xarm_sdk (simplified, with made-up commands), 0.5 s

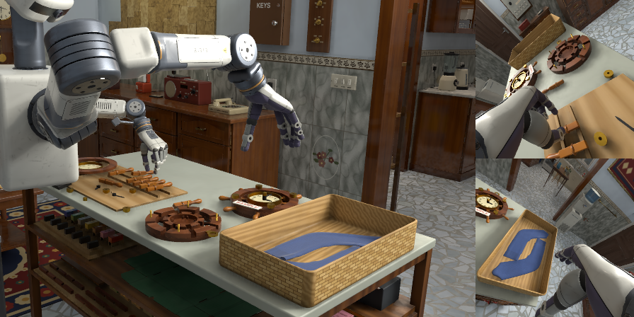R 435 -448 354, 0 0 -100, 100 0 0, 96, tips 15 -12 123, 21 106 124, 4 106 125, -13 107 122, -28 104 102. L 499 302 97, 0 0 -100, -27 96 0, 15, tips 15 -25 124, 15 -66 125, 6 -43 74, -10 -40 65, -21 -39 60. Base. Camera -231 -1323 599, 54 80 -25, 83 -55 3
right.set_servo_cartesian([434.8, -448.3, 353.7, 179.8, 0.0, 89.8])
right.set_gripper_position(850)
right.move_thumb(14.9, -12.0, 123.1)
right.move_index(21.1, 105.6, 124.2)
right.move_middle(3.9, 106.3, 125.3)
right.move_ring(-12.6, 106.7, 121.6)
right.move_little(-28.1, 104.4, 102.2)
left.set_servo_cartesian([499.0, 302.0, 97.5, 180.0, -0.2, -164.0])
left.set_gripper_position(133)
left.move_thumb(15.2, -24.8, 124.1)
left.move_index(15.3, -66.3, 124.9)
left.move_middle(6.3, -43.2, 73.5)
left.move_ring(-9.9, -39.9, 65.4)
left.move_little(-21.5, -38.8, 59.6)
base.move(0.0, 0.0, 0.0)

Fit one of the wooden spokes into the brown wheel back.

right.set_servo_cartesian([435.3, -448.6, 353.5, 179.9, 0.0, 89.8])
left.set_servo_cartesian([498.2, 307.5, 75.5, 180.0, -0.1, -167.9])
left.set_gripper_position(139)
left.move_thumb(15.2, -25.2, 124.5)
left.move_index(15.4, -68.0, 124.9)
left.move_middle(6.3, -44.2, 74.1)
left.move_ring(-10.0, -40.9, 65.9)
left.move_little(-21.4, -38.8, 59.1)
base.move(0.0, -0.1, 0.0)
